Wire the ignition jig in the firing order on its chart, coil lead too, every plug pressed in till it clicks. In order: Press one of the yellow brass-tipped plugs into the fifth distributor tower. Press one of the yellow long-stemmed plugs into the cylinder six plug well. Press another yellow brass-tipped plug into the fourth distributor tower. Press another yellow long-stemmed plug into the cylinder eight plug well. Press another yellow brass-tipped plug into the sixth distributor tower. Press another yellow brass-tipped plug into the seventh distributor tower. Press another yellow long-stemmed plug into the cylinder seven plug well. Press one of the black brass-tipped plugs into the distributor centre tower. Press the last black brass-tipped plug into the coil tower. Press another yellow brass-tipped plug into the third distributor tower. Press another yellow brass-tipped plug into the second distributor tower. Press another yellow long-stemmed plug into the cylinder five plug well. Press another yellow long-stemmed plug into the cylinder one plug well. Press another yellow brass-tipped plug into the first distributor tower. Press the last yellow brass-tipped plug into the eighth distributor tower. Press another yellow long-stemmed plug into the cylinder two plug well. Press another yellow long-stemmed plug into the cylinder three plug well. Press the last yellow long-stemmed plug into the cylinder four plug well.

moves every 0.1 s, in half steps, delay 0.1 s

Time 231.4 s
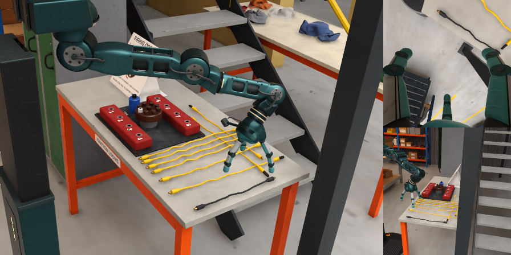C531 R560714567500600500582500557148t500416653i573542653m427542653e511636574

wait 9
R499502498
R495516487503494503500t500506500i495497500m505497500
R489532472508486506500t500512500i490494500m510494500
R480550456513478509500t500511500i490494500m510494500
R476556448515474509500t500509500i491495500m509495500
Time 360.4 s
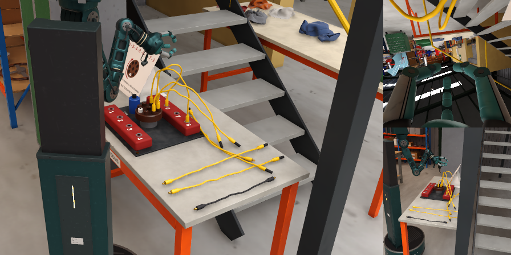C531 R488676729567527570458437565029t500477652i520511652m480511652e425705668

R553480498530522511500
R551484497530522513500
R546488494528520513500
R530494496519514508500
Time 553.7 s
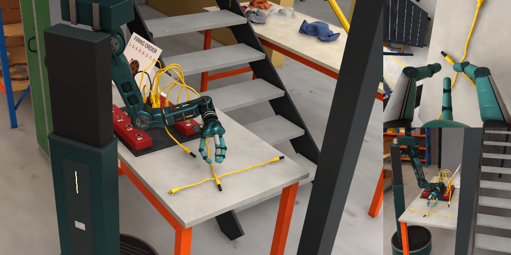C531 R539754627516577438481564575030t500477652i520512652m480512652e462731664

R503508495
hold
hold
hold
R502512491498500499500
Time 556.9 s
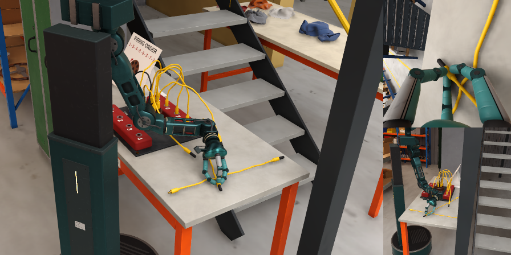C531 R542771616517571431484571569009t500492647i513508651m486508651e465730661

R512492460i481490488m519490488
R518484435496504499500i481490488m520490488
R522482420494504500500i481490488m520490488
R522480410493504498500m520490487
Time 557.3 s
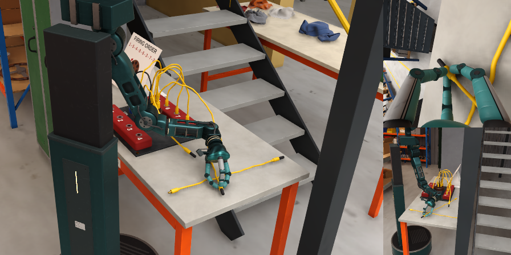C531 R545769606515569429485572567009t500492648i513507651m486508651e468729659

R517482409493504498500i481490487m520490487
R511486408496506499500i480490487m520490487
R505490408496508499500i480491488m520490488
R498494405498512499500i480491488m520490488
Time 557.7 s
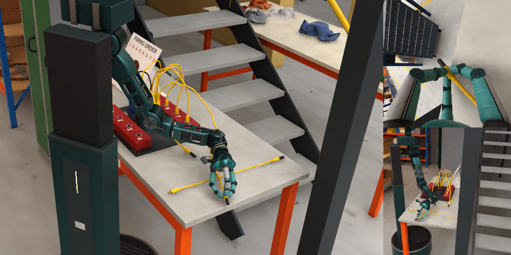C531 R548766587513566426488575565009t500492647i513507651m486508651e474725652

R492496407498514499500t500503499i480491488m520490488
R482498408500516500500i480491488m520490487
R471500413500516500500i480491488m521490487
R456502420500518500500i480491488m521491487
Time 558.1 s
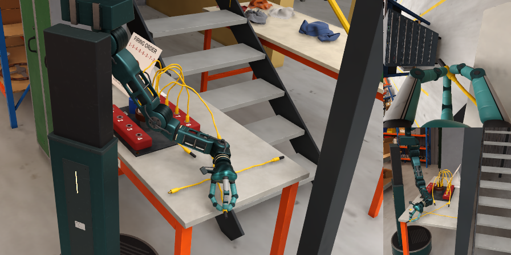C531 R545765568505566425495575566009t500492648i513507651m486508651e481720643

R442502430500522500500i480491488m521491487
R428502445500528500500i480491487m521491487
R418502462500530500500i480492487m521491487
R410504480500532500500i480492488m521491487
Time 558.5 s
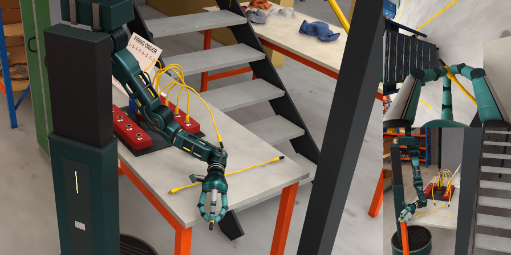C531 R532766554492566425507575565009t500492648i513507651m486508651e483717636

R407504493498532501500i480492488m521491487
R407504502498530501500i480492488m521491487
R407508508500530500500i479492488m521491487
R409512516500532500500i479492488m521491487
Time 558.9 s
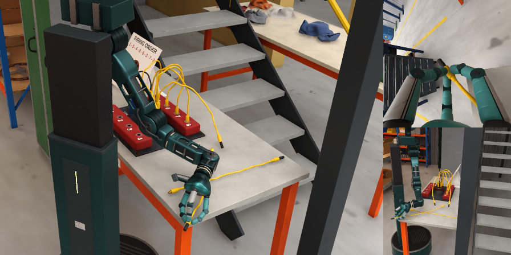C531 R513767553477566428521576562009t500492648i513507651m486508651e476721635

R412512521501532502500i479492488m522491487
R423512520501528502500i479492488m522491487
R435510519500524500500i479492488m522492487
R453510517500518500500i479493488m522492487
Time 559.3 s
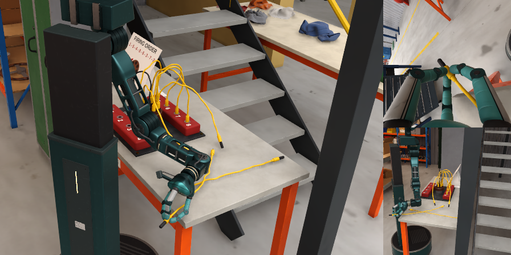C531 R496769557463566435533575557009t500492648i513507651m487508651e469725637

R468506511501512502500i479493487m522492487
R481504507501508502500t500502499i479493487m522492486
R490502503i479493487m522492486
Ri479493487m522492486
